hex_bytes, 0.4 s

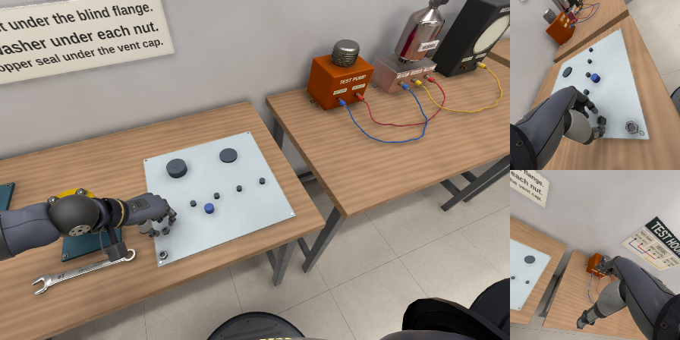R 215 95 397, 0 100 0, -17 0 99, 96, tips 15 -12 123, 21 106 124, 4 106 125, -13 107 122, -28 104 102. L -238 578 258, 0 100 0, -70 0 -71, 15, tips 15 -26 125, 15 -67 125, 6 -44 74, -10 -40 66, -21 -39 59. Camera 603, 0 79 61, 100 0 0

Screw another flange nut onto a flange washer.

8008008008008008000008008008008008008008008008008008008008008008007FF7FC871800800800D7F800800800800800800800800800800800800800800800
